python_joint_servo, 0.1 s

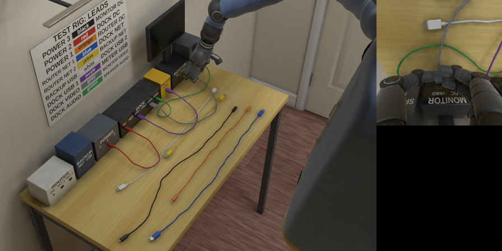R joints 77 54 -113 68 -39 3 20, 877 -608 46, 27 5 -96, 2 100 6, 8, tips 0 -19 159, 15 7 161, -15 17 161. Torso joints 923. Base. Camera -13 810 1370, 39 -61 -69, -84 -55 0
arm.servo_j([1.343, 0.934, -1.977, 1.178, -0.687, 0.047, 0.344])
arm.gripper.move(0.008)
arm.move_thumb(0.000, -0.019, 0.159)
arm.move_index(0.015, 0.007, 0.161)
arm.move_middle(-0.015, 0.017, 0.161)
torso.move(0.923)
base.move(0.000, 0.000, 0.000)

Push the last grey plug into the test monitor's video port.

arm.servo_j([1.339, 0.928, -1.976, 1.172, -0.681, 0.039, 0.343])
arm.gripper.move(0.000)
arm.move_thumb(0.000, -0.011, 0.155)
arm.move_index(0.015, 0.000, 0.157)
arm.move_middle(-0.015, 0.010, 0.157)
